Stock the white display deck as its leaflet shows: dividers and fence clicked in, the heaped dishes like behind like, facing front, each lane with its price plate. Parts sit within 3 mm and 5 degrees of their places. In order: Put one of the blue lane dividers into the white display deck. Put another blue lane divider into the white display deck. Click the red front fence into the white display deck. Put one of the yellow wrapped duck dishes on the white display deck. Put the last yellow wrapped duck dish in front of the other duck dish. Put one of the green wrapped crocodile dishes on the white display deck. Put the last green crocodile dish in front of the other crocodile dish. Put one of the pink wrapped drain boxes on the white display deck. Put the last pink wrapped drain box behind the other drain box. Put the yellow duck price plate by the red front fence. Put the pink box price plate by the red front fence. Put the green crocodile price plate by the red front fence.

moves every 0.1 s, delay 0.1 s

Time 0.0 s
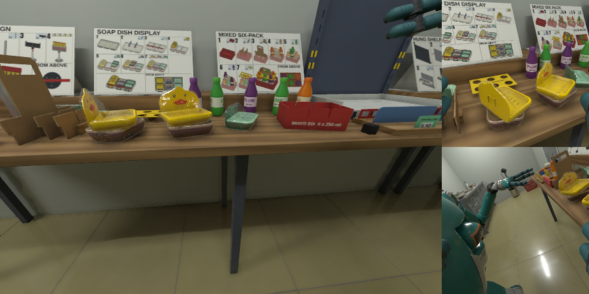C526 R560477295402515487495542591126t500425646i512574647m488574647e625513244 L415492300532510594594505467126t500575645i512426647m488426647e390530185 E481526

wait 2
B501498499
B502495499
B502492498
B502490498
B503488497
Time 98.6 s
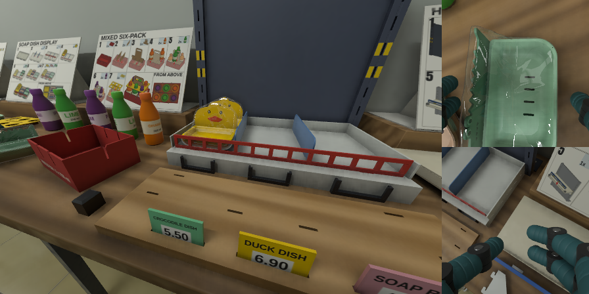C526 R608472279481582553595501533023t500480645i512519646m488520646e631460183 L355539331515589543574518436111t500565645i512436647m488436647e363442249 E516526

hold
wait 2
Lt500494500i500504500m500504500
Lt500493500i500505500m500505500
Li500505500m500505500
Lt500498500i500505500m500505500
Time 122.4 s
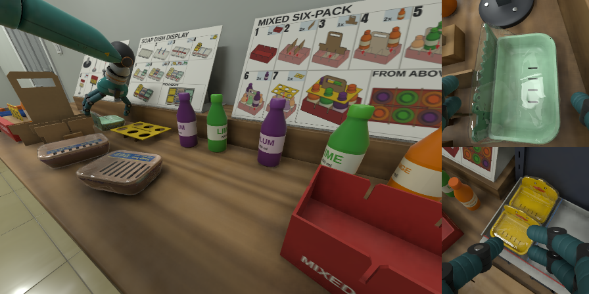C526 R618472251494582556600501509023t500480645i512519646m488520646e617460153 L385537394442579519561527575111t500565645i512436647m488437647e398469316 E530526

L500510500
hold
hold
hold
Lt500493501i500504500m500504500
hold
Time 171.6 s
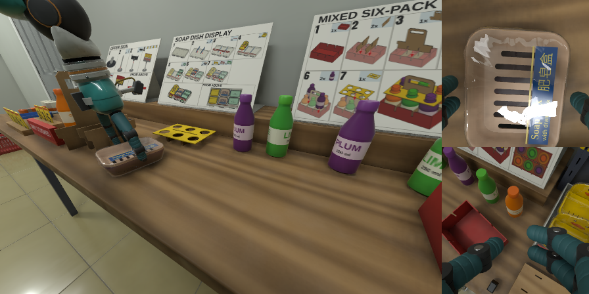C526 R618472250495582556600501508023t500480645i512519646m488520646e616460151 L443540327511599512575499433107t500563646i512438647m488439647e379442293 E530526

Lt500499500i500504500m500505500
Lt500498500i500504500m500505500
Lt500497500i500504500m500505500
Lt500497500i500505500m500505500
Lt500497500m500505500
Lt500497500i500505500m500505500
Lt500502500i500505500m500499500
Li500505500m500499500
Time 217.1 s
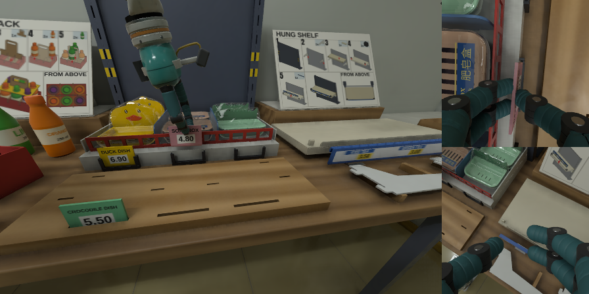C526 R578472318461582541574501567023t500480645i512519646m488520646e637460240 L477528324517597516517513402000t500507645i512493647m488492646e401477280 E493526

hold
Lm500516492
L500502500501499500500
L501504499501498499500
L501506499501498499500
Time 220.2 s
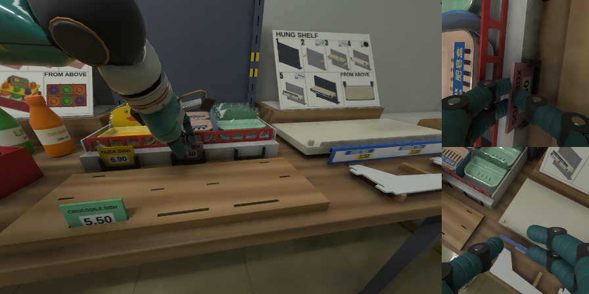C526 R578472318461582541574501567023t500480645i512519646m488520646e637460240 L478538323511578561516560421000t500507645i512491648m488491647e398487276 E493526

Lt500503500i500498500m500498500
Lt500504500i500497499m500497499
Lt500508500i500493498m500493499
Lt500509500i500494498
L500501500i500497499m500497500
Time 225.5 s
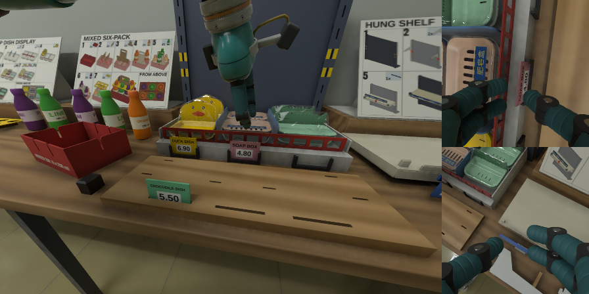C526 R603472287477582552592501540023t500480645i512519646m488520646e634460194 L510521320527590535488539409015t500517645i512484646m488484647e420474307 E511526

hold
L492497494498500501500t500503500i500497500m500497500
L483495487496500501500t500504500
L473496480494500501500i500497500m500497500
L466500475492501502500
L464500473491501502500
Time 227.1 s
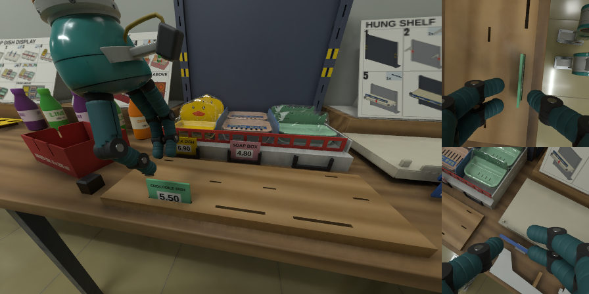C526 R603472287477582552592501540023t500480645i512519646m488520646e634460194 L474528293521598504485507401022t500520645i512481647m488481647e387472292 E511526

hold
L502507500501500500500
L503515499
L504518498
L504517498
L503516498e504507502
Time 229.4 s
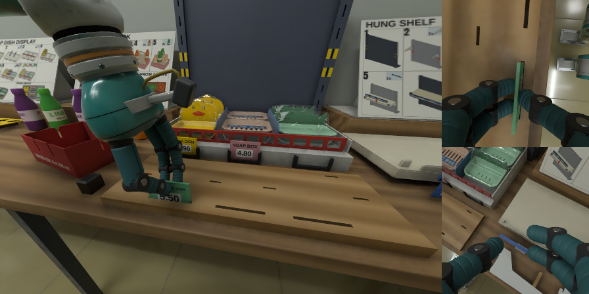C526 R603472287477582552592501540023t500480645i512519646m488520646e634460194 L477538292521598505485508402000t500510646i512493647m488493647e390478293 E511526

Lt500480488i500516491m500516491
Lt500481489m500515492
L500493500
L500479500
L507468503501500500500
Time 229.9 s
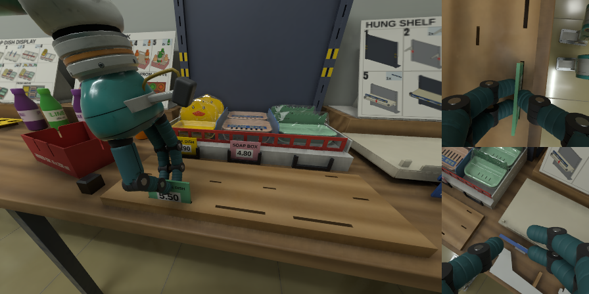C526 R603472287477582552592501540023t500480645i512519646m488520646e634460194 L477536292521598505485508402000t500509644i512494646m488494646e390476294 E511526

L519465507
L532472511
L543485516501500500500
L549496518
L551500519
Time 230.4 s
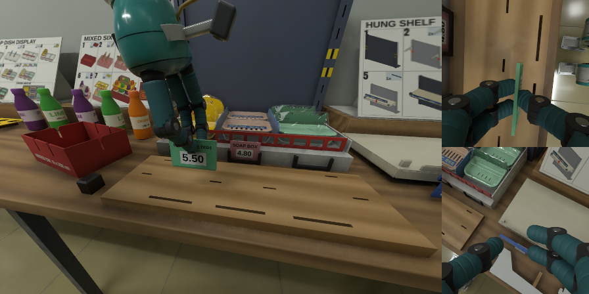C526 R603472287477582552592501540023t500480645i512519646m488520646e634460194 L492523298521598507484510402000t500509644i512494646m488494646e409474304 E511526

L551500519501500499500
L550499519502500499500
L550500518
L550500519
L550500519502500499500
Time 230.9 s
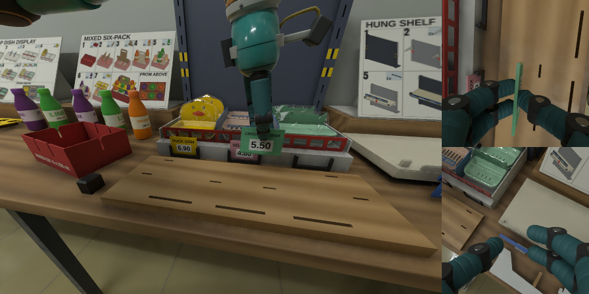C526 R603472287477582552592501540023t500480645i512519646m488520646e634460194 L520523308521597508484511402000t500509644i512494646m488494646e436475309 E511526

L550500519
L548501518
L543503516
L532508512502500499500
L518515507
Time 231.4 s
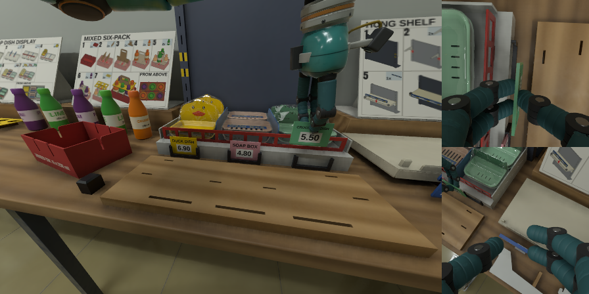C526 R603472287477582552592501540023t500480645i512519646m488520646e634460194 L545524317521597509484512402000t500509644i512494646m488494646e459474306 E511526

L507515504
L501508502
hold
L500500500
hold
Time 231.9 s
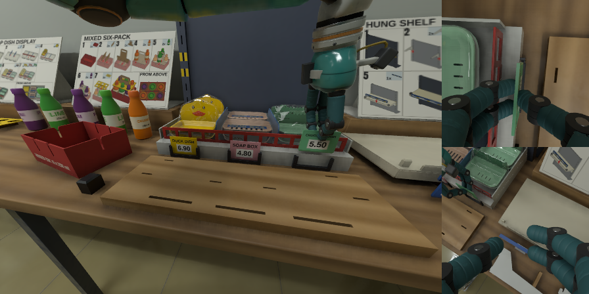C526 R603472287477582552592501540023t500480645i512519646m488520646e634460194 L548528319522597510485514402000t500509644i512494646m488494646e461476306 E511526

L500502500
L500505500
L501507501
L501506501
L500506501
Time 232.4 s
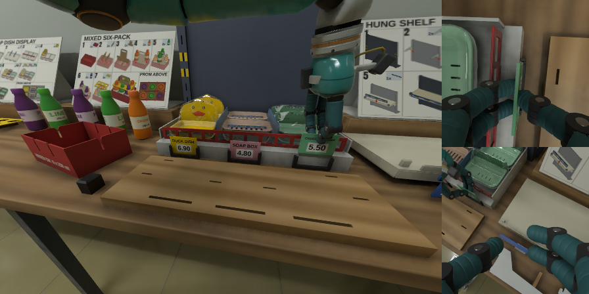C526 R603472287477582552592501540023t500480645i512519646m488520646e634460194 L548531319522597510484514402000t500509644i512494646m488494646e461477306 E511526

L500507501
L500506501
hold
L500501500
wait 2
L500501499504500499500
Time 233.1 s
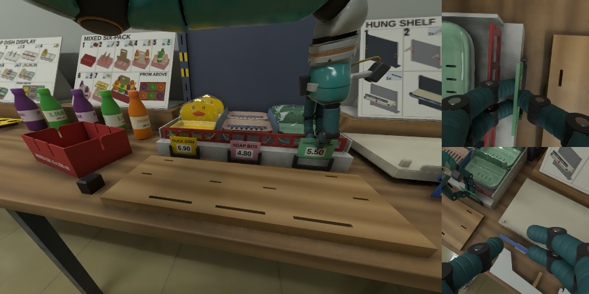C526 R603472287477582552592501540023t500480645i512519646m488520646e634460194 L548533319522597510485514402000t500509644i512494646m488494646e461478305 E511526

L500503499509500498500
L499504499511500498500
L499503499511500498500
L500504499512500498500
L500504499512500498500
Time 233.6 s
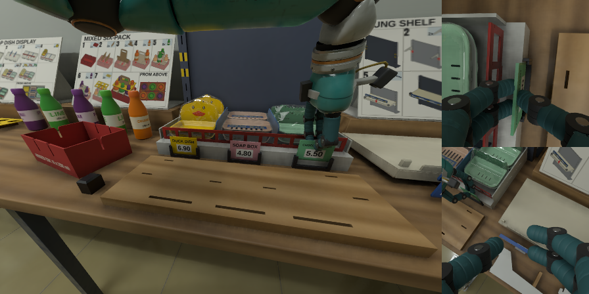C526 R603472287477582552592501540023t500480645i512519646m488520646e634460194 L548535319525593526485531406000t500508644i512494646m488494646e459479306 E511526

L500504499512500498500
L500504499512500498500
L500505499512500498500
L500505500511500498500t500483491i500517491m500515493
L499505500510500499500
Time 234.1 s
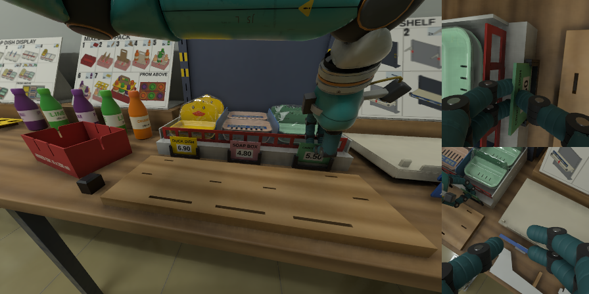C526 R603472287477582552592501540023t500480645i512519646m488520646e634460194 L548537318529584546487551415000t500508644i512493647m488494646e459480306 E511526

L500505500508500499500
L500504501505500499500
hold
Li500519490
hold
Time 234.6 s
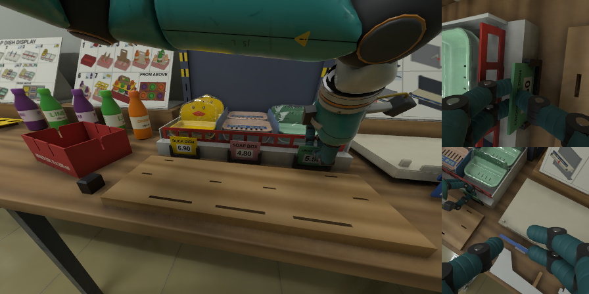C526 R603472287477582552592501540023t500480645i512519646m488520646e634460194 L548538318530579554488559420000t500508643i512492647m488494646e459481306 E511526

Lt500488494i500515493m500512494
Lt500496498i500505498m500504498
Lt500501500i500499500m500499500
Lt500502500i500498500m500498500
Lt500503500i500497499m500497499
Lt500504500i500497499m500496499
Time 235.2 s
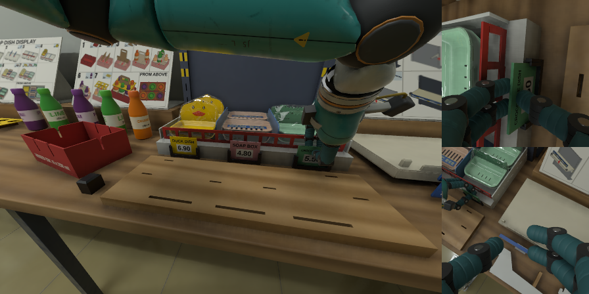C526 R603472287477582552592501540023t500480645i512519646m488520646e634460194 L548538318530579554488559420002t500510643i512489647m488491647e459481306 E511526

Lt500507501i500494499m500492500
Lt500509502i500495500m500494501
Lt500505502i500497500
Lt500501501
L500499500
L500495499t500498500m500498500
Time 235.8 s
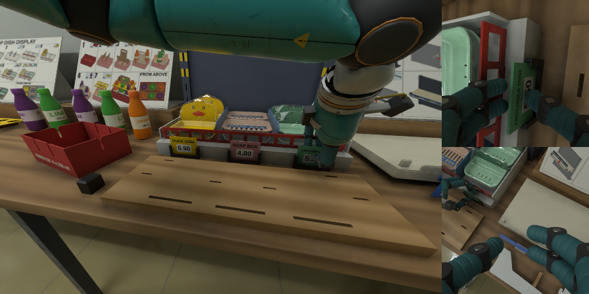C526 R603472287477582552592501540023t500480645i512519646m488520646e634460194 L548538318530579554488559420016t500518645i512484647m488485647e459481306 E511526

L500491499t500499500m500499500
L500491500
L501494502
L501497502
hold
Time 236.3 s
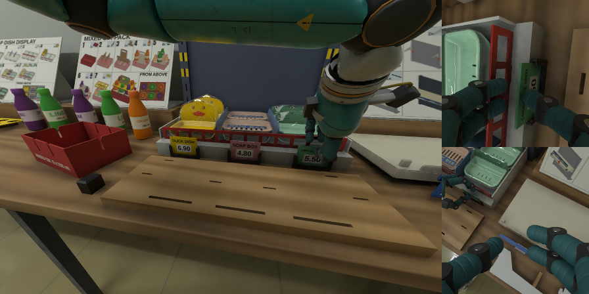C526 R603472287477582552592501540023t500480645i512519646m488520646e634460194 L548535319530579554488559420015t500517645i512484647m488484647e459479306 E511526

hold
hold
hold
L500500501
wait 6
L500500501
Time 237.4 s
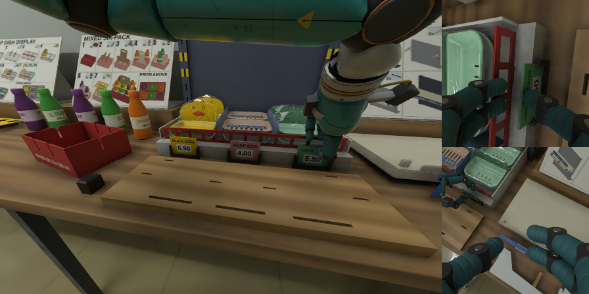C526 R603472287477582552592501540023t500480645i512519646m488520646e634460194 L548534319530579554488559420015t500517645i512484647m488484647e459479306 E511526

hold
L500500501
hold
hold
hold
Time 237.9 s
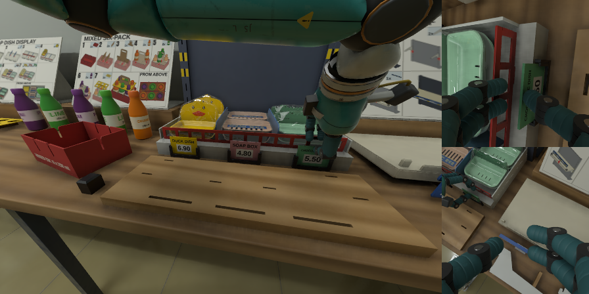C526 R603472287477582552592501540023t500480645i512519646m488520646e634460194 L548534319530579554488559420015t500517645i512484647m488485647e459479306 E511526

L500496498499500500500
L499491496498500501500
L499486494494500501500
L499482494491500501500
L499479494489500502500
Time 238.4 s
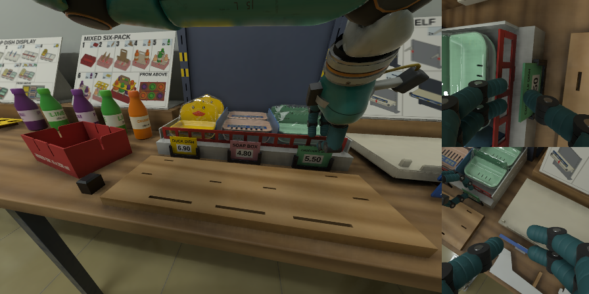C526 R603472287477582552592501540023t500480645i512519646m488520646e634460194 L548529317529583547487552416015t500517645i512484647m488485647e458475307 E511526

L498479493488500503500
L499482494490500502500
L500487495493500501500
L500494497496500501500
hold
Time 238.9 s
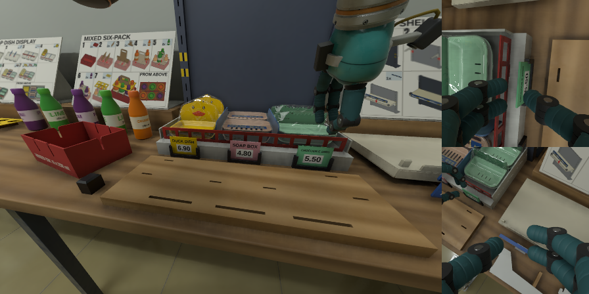C526 R603472287477582552592501540023t500480645i512519646m488520646e634460194 L547521314526590534486538409015t500517645i512484647m488485647e459471307 E511526

L500500500
hold
L500498499t500504500i500496500m500496500
L499487493t500513500i500488500m500487500
L497474486t500521500i500480500m500479500
L496464480t500519500i500481500m500481500
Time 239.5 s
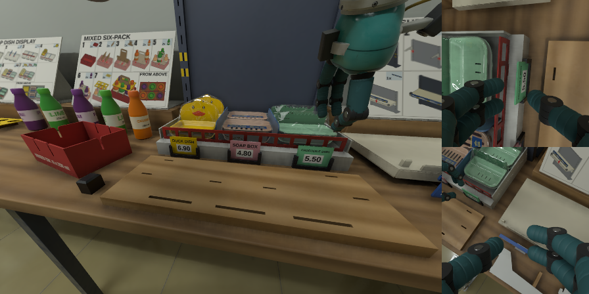C526 R603472287477582552592501540023t500480645i512519646m488520646e634460194 L547515311526590534485538409036t500527646i512475647m488474647e459467307 E511526

L496458476t500512500
L495455475t500505500
L495457476
L497465480
L498475486
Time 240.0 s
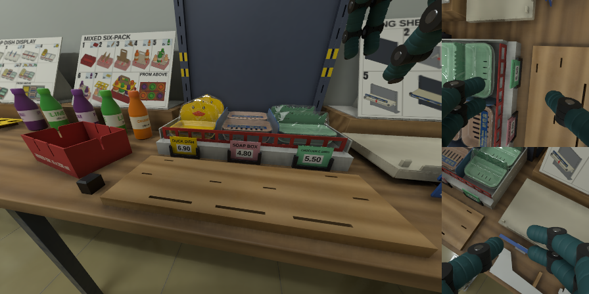C526 R603472287477582552592501540023t500480645i512519646m488520646e634460194 L544493299526590534486539409059t500539646i512462647m488462647e461454306 E511526

L499487492
hold
hold
hold
hold
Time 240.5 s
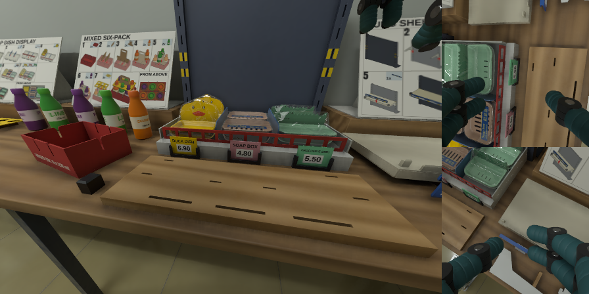C526 R603472287477582552592501540023t500480645i512519646m488520646e634460194 L544490297526590534486538409059t500539646i512462647m488462647e462452305 E511526

hold
hold
hold
hold
hold
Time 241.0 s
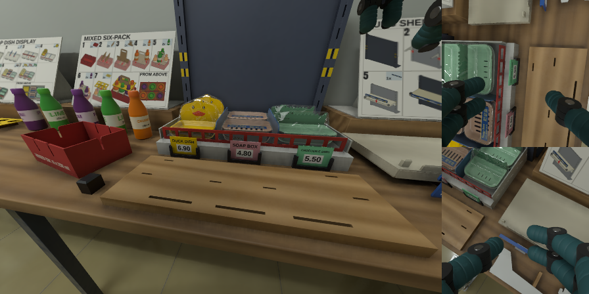C526 R603472287477582552592501540023t500480645i512519646m488520646e634460194 L544490297526590534485538409059t500539646i512462647m488462647e462452305 E511526

done
